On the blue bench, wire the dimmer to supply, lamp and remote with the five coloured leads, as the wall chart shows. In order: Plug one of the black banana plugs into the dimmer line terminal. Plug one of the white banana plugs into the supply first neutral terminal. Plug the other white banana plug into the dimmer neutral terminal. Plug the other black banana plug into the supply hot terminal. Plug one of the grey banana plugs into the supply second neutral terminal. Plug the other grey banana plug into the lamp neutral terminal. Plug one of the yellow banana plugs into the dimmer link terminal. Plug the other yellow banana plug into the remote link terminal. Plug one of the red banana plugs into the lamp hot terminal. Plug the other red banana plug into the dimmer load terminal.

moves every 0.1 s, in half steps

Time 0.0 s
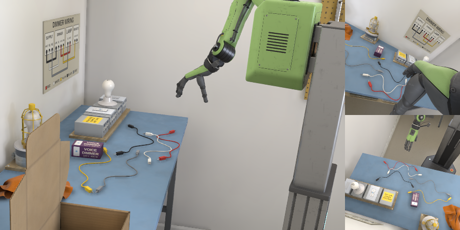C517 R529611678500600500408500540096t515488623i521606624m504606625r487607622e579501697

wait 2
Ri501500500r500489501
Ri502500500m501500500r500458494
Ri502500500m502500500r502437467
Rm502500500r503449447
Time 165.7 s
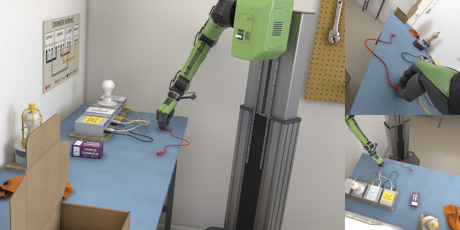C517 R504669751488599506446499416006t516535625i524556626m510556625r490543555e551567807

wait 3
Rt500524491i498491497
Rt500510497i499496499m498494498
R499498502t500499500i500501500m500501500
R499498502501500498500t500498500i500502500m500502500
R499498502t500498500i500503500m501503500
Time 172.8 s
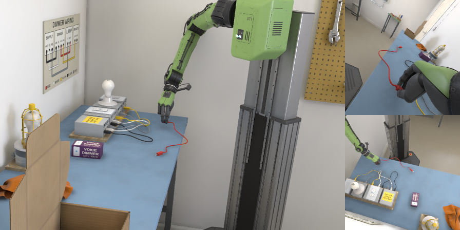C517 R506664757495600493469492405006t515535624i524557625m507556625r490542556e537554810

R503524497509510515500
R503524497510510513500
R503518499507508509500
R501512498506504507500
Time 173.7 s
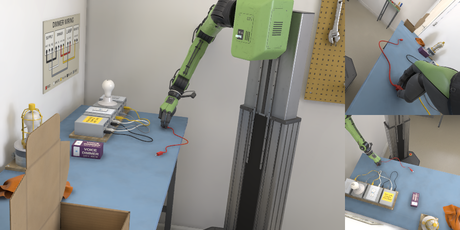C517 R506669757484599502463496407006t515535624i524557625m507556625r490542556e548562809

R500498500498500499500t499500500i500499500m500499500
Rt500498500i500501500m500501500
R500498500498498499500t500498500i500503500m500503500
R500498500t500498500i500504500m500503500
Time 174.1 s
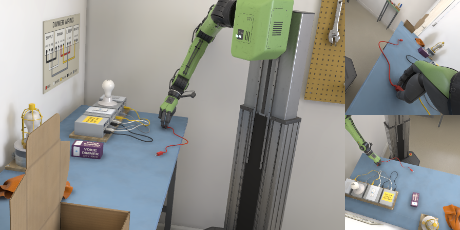C517 R506669757484599501463495407011t515532624i524559625m507557626r490542556e547562809

R500496500498498499500
R500492500495496496500i500501500
R500484500492492494500t500497500i500502500m500506499r500499504
R504468502479484487500i500503500m499506499r500499505
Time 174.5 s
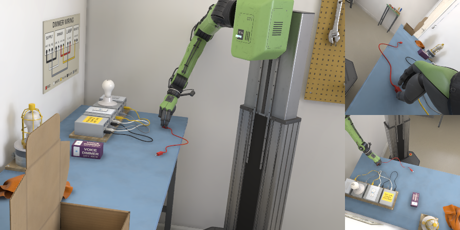C517 R506667757487599497466492406016t515531624i524562625m507560626r490542557e544559810

R511452505465478479500r500499505
R537446505452478480500r500499505
R568446505442486484500r500499505
R596450504437500495500
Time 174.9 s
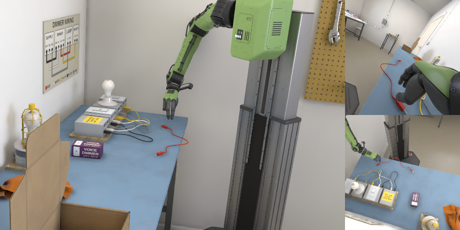C517 R514656756502593463477464409021t515529624i524565625m506565625r490540564e541555810

R612454502438512504500
R613458500443520511500
R601462497451524514500
R571474495467520512500
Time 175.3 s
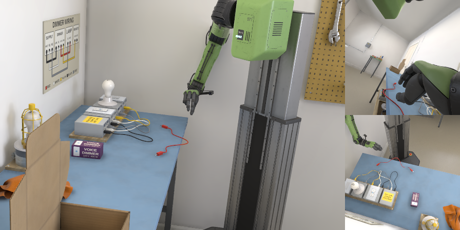C517 R537647755489569428472429436022t515528624i524565625m506565625r490540566e566564809

R545484497482514507500
R520492498490506502500
hold
R498498499
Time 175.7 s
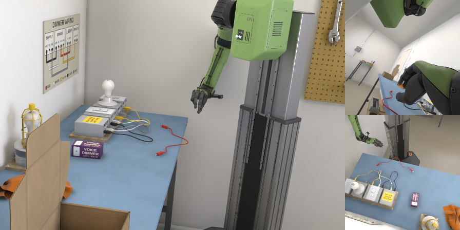C517 R543644754482562423471422444022t515528624i524565625m506565625r490540566e574566807

hold
hold
R500500500
R500496500e501494498
R500482500e501482498
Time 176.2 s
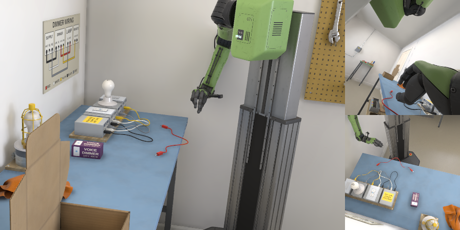C517 R543644754482562423471422444022t515528624i524565625m506565625r490540566e574566807

R500466500e500466500
R500452500e497456501
R500448500e497452503
R498450499e497454501
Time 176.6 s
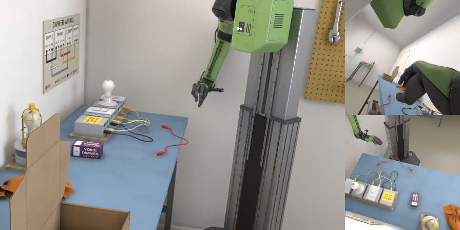C517 R543635754483562423471422444022t515528624i524565625m506565625r490540566e573557807

R498460499e501460498
R498476499e503474497
R500492500
hold
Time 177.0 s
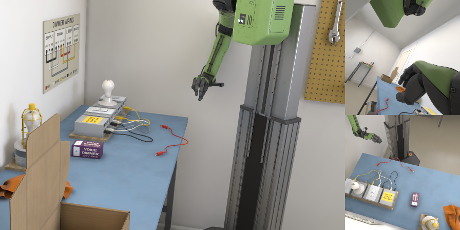C517 R543629754482562423471422444022t515528624i524565625m506565625r490540566e574551807

hold
hold
B500500499
B503500491
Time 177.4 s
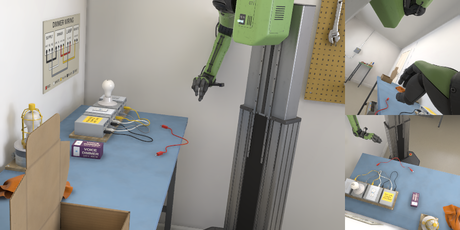C517 R543629754482562423471422444022t515528624i524565625m506565625r490540566e574551807

B508500476
B513500458
B516499445
R500500500 B519499435
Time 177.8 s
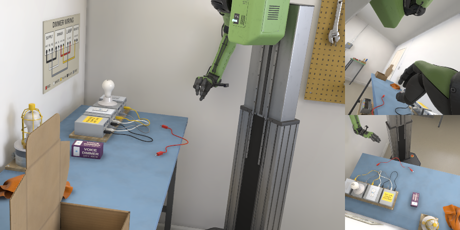C517 R545629758472562426464422449022t515528624i524565625m506565625r490540566e581551806

R502500501 B521499433
B521499433
B519499437
B516499448
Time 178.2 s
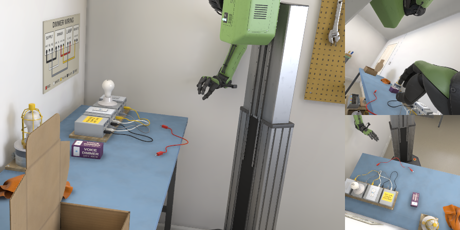C517 R548629762460562432455422456022t515528624i524565625m506565625r490540566e593551803

B512499462
B507500479
B502500497
R498500499 B500500514
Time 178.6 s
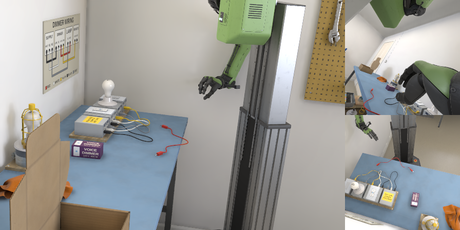C517 R549629764455562435452422459022t515528624i524565625m506565625r490540566e597551801

B499500530
B500500545
B500500556
B500500564
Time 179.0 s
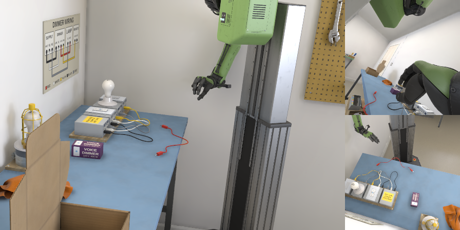C517 R540629758465562430459422453022t515528624i524565625m506565625r490540566e585551802

R499498497 B500500570
B500500570
B500500567
B500500561
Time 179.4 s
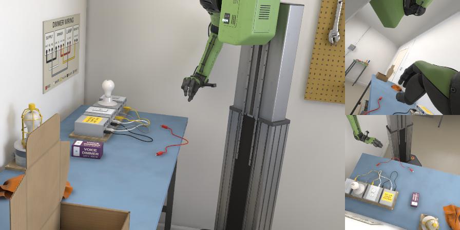C517 R529629748480562424470422445022t515528624i524565625m506565625r490540566e564551800

B500500552
B500500538
R502500501 B500500524
hold
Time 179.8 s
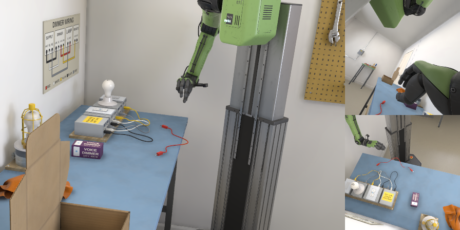C517 R524629742488562422475422442022t515528624i524565625m506565625r490540566e552551796

hold
R500500500 B500500500
R492506503505498498500
R482516507514496497500
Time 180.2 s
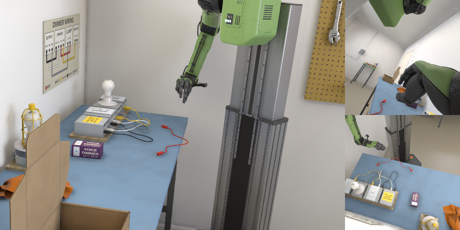C517 R524630742489563423475423441022t515528624i524565625m506565625r490540566e551551797

R469530517526494496500
R457544525539492495500
R443560532550494495500
R432572537558498496500
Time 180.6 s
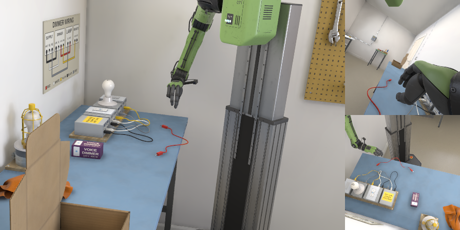C517 R513642749496585447476448418022t515528624i524565625m506565625r490540566e540547799

R432576537564504499500
R438570535563508500500
R451556529556510502500
R465542522544512503500
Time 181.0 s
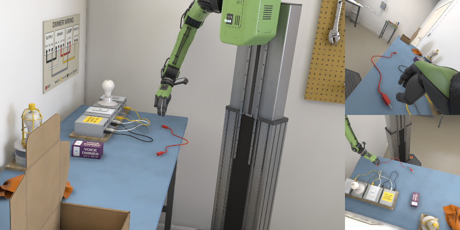C517 R501656758495599488470487405022t515528624i524565625m506565625r490540566e530544799

R477530514532512502500
R486518507518508503500
R494508504508504501500
hold
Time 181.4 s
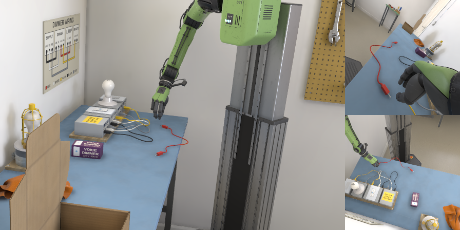C517 R498659760494600500466498406022t515528624i524565625m506565625r490540566e530544799

R500502500
hold
hold
R501500498500500500500
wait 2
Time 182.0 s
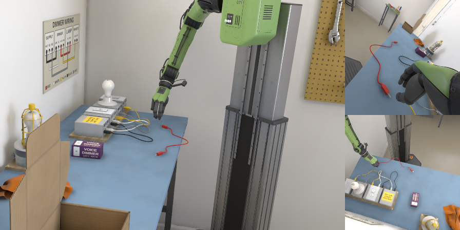C517 R498659760493600500465498406022t515528624i524565625m506565625r490540566e530545799

hold
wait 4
R508504497500504500500
R516512494503510499500
R530524491504518500500
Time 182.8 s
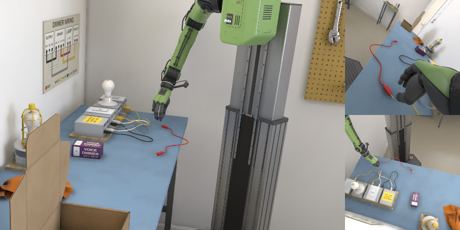C517 R500661759494600502460499408022t515528624i524565625m506565625r490540566e532546798

R537536490504522502500
R530538491503518503500
R518534494502510505500
R508524497502504505500
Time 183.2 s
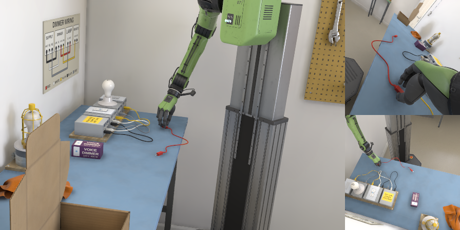C517 R506669758491599504450499413022t515528624i524565625m506565625r490540566e544554795

R503512499501502503500
R500504500
hold
Rt500504500i500497500m500497500
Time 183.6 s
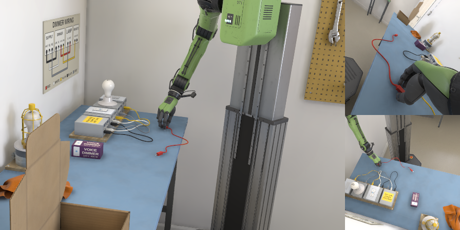C517 R506670758490599505450499414021t515528624i524564625m506565625r490540566e546556794

Rt500505500m500496500
Ri500496500m500496500
Rt500505500i500496500m500496500
Rt500504500i500496500m500496500
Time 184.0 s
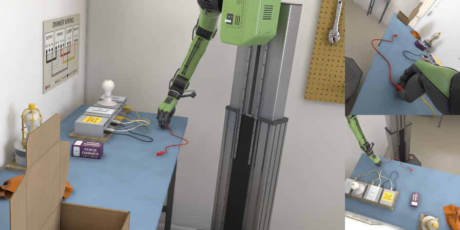C517 R506670757490599504450499414012t515533624i524562625m506560625r490540566e546556794

Rt500504500i500495500m500496500
Rt500499500i499500500m500496500
Rt500499500m500495500
Rt501511496i499495498m500497498r500500499
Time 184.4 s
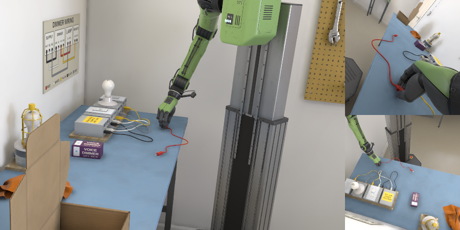C517 R506670757490599504450499414011t515533625i524561625m506556626r490540566e546556794

Rt502522492i498489496m499494496r500500497
Rt503529488i498485495m499490494
Rt503526489m499488494r500500497
Rr500500497
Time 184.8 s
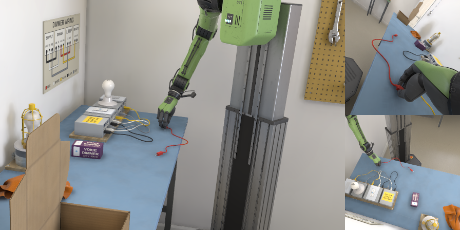C517 R506670757490599504450499414007t514537624i524559625m506558625r490540563e546556794

hold
Rr500500497
R501500503500500500500
R501490503496498498500r500501497
R499476502490494498500
